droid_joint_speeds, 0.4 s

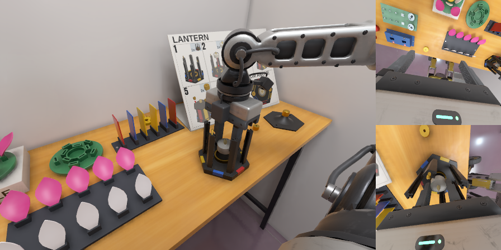R joints -3 108 12 128 -70 85 -50, 309 -336 63, 0 0 -100, -100 1 0, 36. L joints 152 22 -122 74 -36 105 -137, 400 140 320, 0 0 -100, 0 -100 0, 110. Torso joints 219. Base. Camera 109 -56 332, 65 -52 -55, -63 -78 0

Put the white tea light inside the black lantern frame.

[-0.04, -0.03, -0.04, 0.03, -0.07, -0.05, 0.02, 0.71, 0.00, 0.00, 0.00, 0.00, 0.00, 0.00, 0.00, 0.00, 0.000, 0.000, 0.000, 0.000]
